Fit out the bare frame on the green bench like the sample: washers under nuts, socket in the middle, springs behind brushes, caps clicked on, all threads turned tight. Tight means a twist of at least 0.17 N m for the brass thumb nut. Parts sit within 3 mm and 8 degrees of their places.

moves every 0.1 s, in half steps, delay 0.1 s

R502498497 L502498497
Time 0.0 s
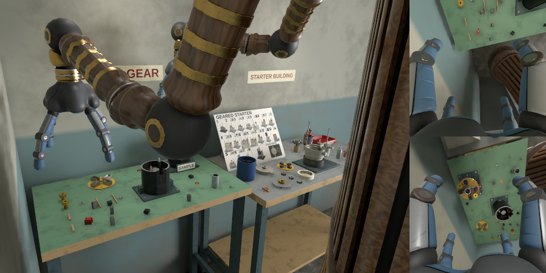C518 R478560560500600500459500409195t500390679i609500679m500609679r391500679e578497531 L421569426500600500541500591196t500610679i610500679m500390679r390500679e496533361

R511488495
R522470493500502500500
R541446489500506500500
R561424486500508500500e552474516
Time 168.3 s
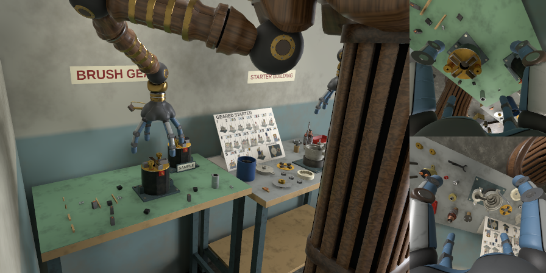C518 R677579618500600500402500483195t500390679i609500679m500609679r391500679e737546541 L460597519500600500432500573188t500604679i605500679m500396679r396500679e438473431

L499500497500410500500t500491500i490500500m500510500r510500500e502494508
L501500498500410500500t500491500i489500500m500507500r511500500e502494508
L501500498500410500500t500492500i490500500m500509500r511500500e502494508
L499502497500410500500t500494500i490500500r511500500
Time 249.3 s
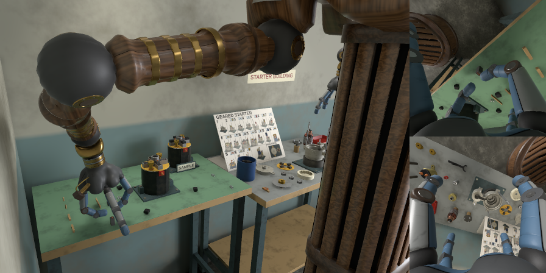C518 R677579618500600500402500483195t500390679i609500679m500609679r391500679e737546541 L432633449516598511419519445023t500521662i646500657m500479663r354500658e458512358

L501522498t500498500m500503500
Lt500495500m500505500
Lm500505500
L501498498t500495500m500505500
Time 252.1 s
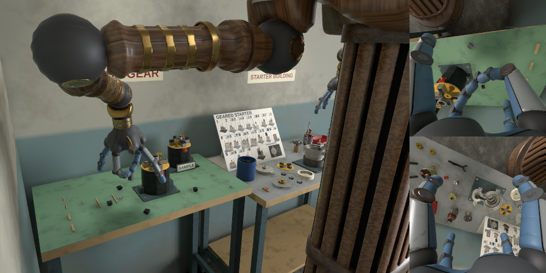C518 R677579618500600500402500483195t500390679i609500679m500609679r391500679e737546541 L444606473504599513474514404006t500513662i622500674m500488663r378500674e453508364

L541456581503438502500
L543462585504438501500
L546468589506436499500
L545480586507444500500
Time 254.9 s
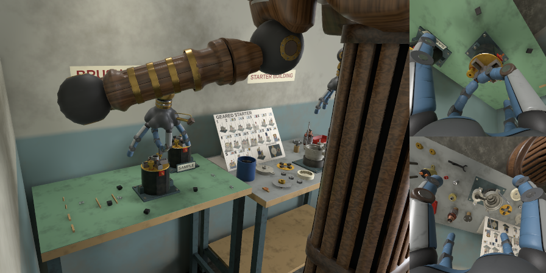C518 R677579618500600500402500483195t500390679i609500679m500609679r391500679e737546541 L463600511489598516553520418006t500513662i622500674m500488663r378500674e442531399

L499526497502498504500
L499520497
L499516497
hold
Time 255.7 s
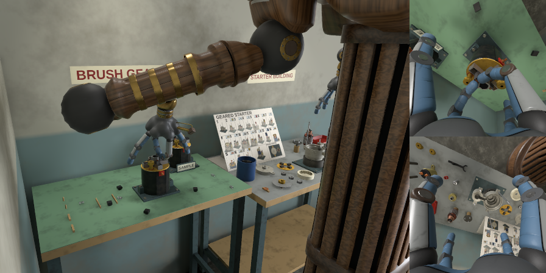C518 R677579618500600500402500483195t500390679i609500679m500609679r391500679e737546541 L462607511487598518554522418006t500513662i622500674m500488663r378500674e443535398

L499512494513500506500
L501508496509500504500
hold
L501500498502500501500
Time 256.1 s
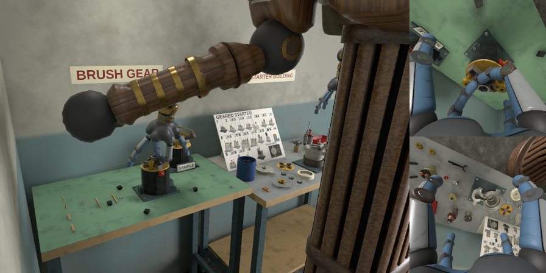C518 R677579618500600500402500483195t500390679i609500679m500609679r391500679e737546541 L462609511483595524552530420006t500513662i622500674m500487663r378500674e446539393

hold
hold
L499500497i499500500m500504498r501500501
Lt500499499m500501499r501500500
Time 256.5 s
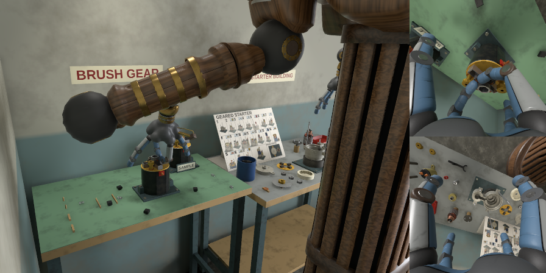C518 R677579618500600500402500483195t500390679i609500679m500609679r391500679e737546541 L462609511482595525552531420006t500513662i622500674m500487663r378500674e446539393

Lt500501500i501500500m500499500r500500499
Lt500502500i501500500r499500500
Lt500503500m500498500
Lm500497500
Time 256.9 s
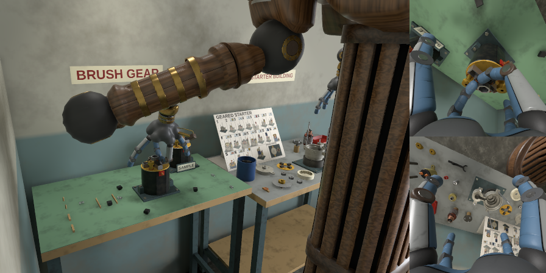C518 R677579618500600500402500483195t500390679i609500679m500609679r391500679e737546541 L462610511482595525552531420007t500513662i622500674m500487663r378500674e446539393

Lr501500500
hold
hold
L501500496
hold
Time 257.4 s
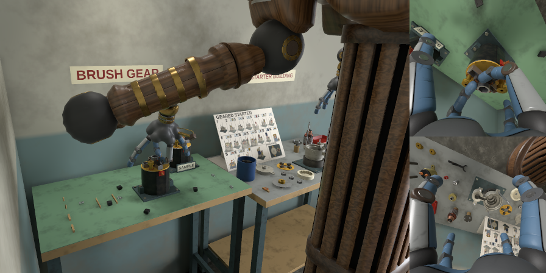C518 R677579618500600500402500483195t500390679i609500679m500609679r391500679e737546541 L462610511482595525552531421012t500515662i622500674m500484663r378500674e446539393

hold
L502498497i503500498r497500498
hold
Li510500494r490500494
Lt500500501i515500490r488500493
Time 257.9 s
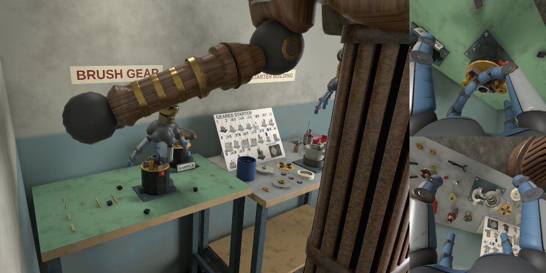C518 R677579618500600500402500483195t500390679i609500679m500609679r391500679e737546541 L462610510482595525552531421012t500515662i624500673m500484663r376500672e446539392

Li516500489r488500492
Li513500490r489500492
Li509500493r490500493
L499496497t500503500m500498500r491500494
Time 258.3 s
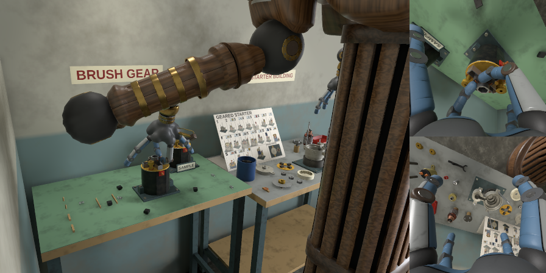C518 R677579618500600500402500483195t500390679i609500679m500609679r391500679e737546541 L462610510482595525552531420012t500515663i640500662m500484663r363500664e446539392

L499478497t500505500m500496500
L496458495i501500499e489470505
L481440489r498500498
L459432479498500499500
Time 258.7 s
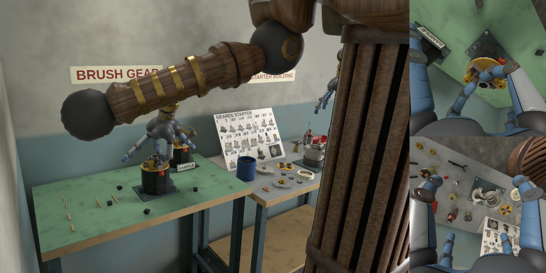C518 R677579618500600500402500483195t500390679i609500679m500609679r391500679e737546541 L462605510482595525552531421019t500520663i646500658m500481663r356500659e445536392

L427452462495502497500
L398480450492502494500i502500498
L386500444488502492500e507464461
L385510445488502492500e504466473
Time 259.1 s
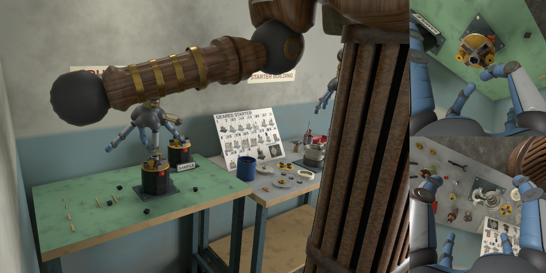C518 R677579618500600500402500483195t500390679i609500679m500609679r391500679e737546541 L447595503484596522552527419021t500520663i644500659m500480663r356500659e445527384

L385516445488502492500e501472484
L387522445488502492500i503500497
L391532447487500494500
L394542449487500494500e492502519
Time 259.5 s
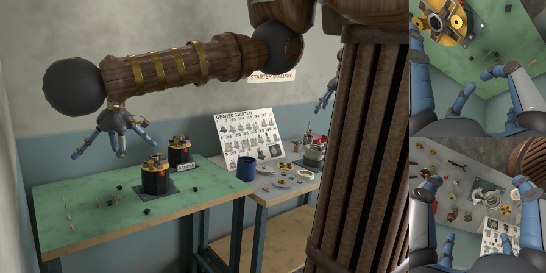C518 R677579618500600500402500483195t500390679i609500679m500609679r391500679e737546541 L422599491492599513552515416021t500520663i644500660m500480663r356500659e446521380

L402556452487502494500e490506525
L411570456487502494500e489516534
L432584465489500495500e491528538
L453590477491500499500e496540538
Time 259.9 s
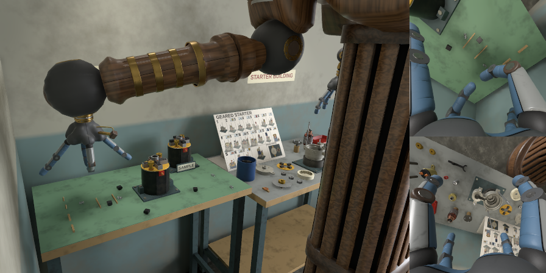C518 R677579618500600500402500483195t500390679i609500679m500609679r391500679e737546541 L401611481499600504551504414021t500520663i644500660m500480663r356500659e444523384

L477576487e499534526
L493554495
L501530498499500502500
L503516499
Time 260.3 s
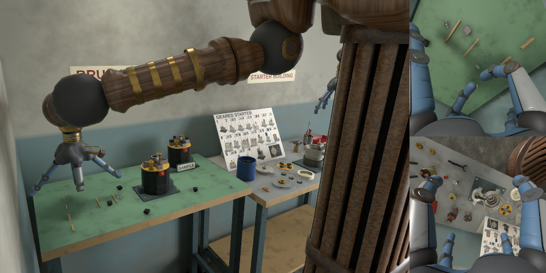C518 R677579618500600500402500483195t500390679i609500679m500609679r391500679e737546541 L393627477500600500551500414021t500520663i644500660m500480663r356500659e444530390

hold
hold
L503498499
hold
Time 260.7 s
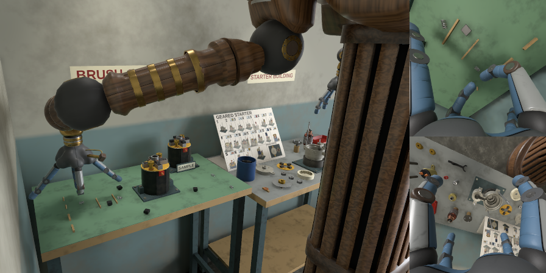C518 R677579618500600500402500483195t500390679i609500679m500609679r391500679e737546541 L394629478500600500551500414021t500520663i644500660m500480663r356500659e444531391

hold
hold
L502498501
hold
hold
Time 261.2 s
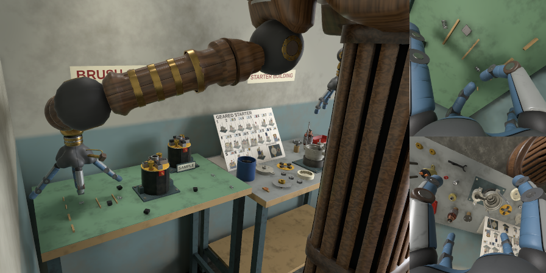C518 R677579618500600500402500483195t500390679i609500679m500609679r391500679e737546541 L394629478500600500551500414021t500520663i644500660m500480663r356500659e444531391

hold
L503514499
L503530499
L503546499502498501500
L503552499502496501500
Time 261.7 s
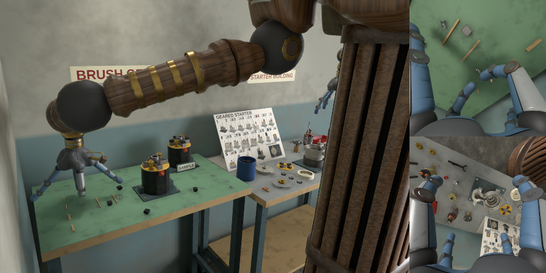C518 R677579618500600500402500483195t500390679i609500679m500609679r391500679e737546541 L394633478500600500551500414021t500520663i644500660m500480663r356500659e445533392

L504544498e504522512
L501528498t500497500i502500498m500503500r498500498
L501512498t500495500m500505500
Lt500495500m500505500
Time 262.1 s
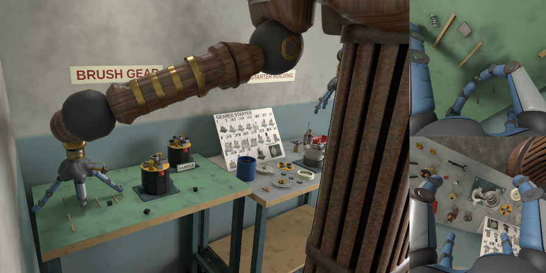C518 R677578618500600500402500483195t500390679i609500679m500609679r391500679e737546541 L394642478500600500553500415020t500520663i643500660m500480663r356500659e446538393

Lt500495500i503500497m500506500
Lt500495500m500506500
Lt500495500m500506500
Lt500497500m500503499
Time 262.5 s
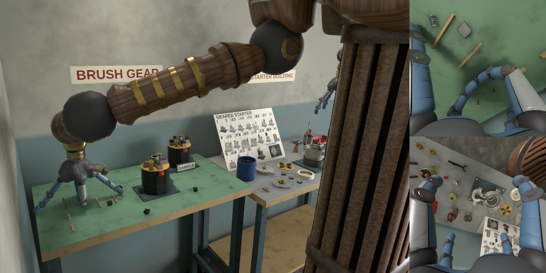C518 R677579618500600500402500483195t500390679i609500679m500609679r391500679e737546541 L394643478500600500553500415007t500513663i642500661m500487664r357500660e446538393

Lt500499498i503500497m500504496r498500498
Lt500498497i499500501m500506494r502500502
Li496500503r506500505
Lt500496498i494500505m500505497r507500505
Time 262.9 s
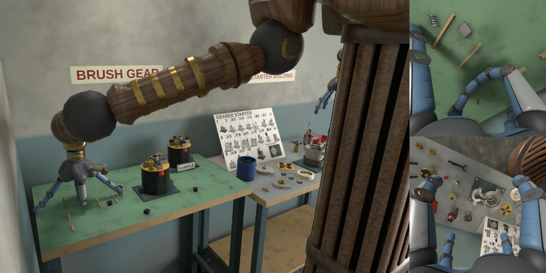C518 R677579618500600500402500483195t500390679i609500679m500609679r391500679e737546541 L394642478500600500553500415004t500512663i641500662m500489663r358500661e446538393

Li494500505r506500505
Li493500505r504500503
L501498498i496500503
L501492498
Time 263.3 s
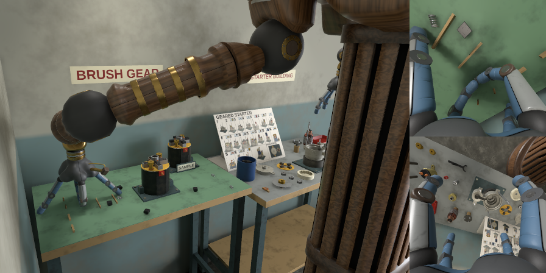C518 R677579618500600500402500483195t500390679i609500679m500609679r391500679e737546541 L394642478500600500553500415004t500512663i634500667m500488663r367500669e446538393

L501480498i497500502m500506496
L501458498i499500500r500500499
L501436498e491468492
L503412499t500496497i499500501r499500499e490448483
